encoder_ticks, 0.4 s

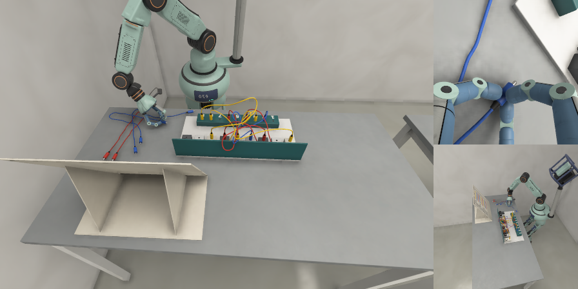R joints 49 36 109 48 58 -91, 347 -230 19, 26 53 -80, 95 -1 30, 9, tips 0 -14 133, 8 4 129, -13 9 133. Torso joints 255. Base. Camera 1130 -37 688, -67 6 -74, 11 99 -2
2608,2455,3287,2598,2711,1009,9,0,-14,133,8,4,129,-13,9,133,255,0,0,2048

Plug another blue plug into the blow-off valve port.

2613,2416,3288,2579,2740,1039,0,0,-10,130,5,3,128,-6,4,128,255,0,0,2048
